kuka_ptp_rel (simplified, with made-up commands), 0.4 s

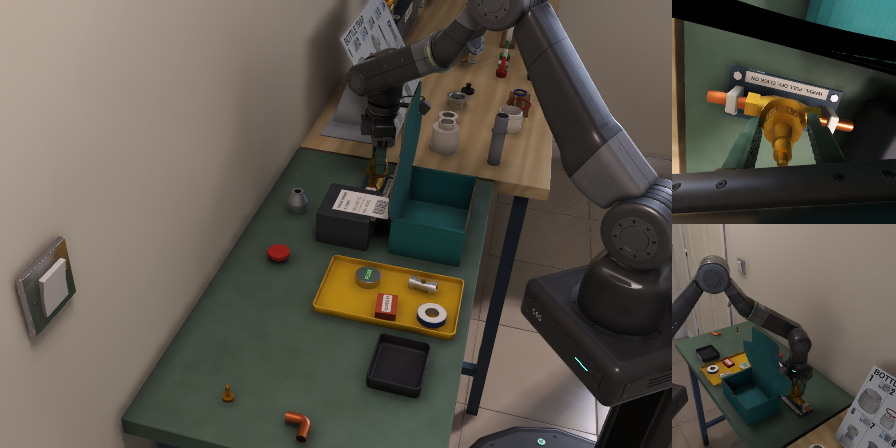R joints 63 54 68 0 58 135, 270 -565 76, 0 0 -100, 31 95 0, 46. Torso joints 524. Base. Camera 902 676 887, -32 -75 -58, -93 37 4

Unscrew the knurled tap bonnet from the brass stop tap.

PTP_REL {A1 -0.05, A2 0.05, A3 -0.13, A4 0.10, A5 0.17, A6 24.54}
GRIP(6.0)
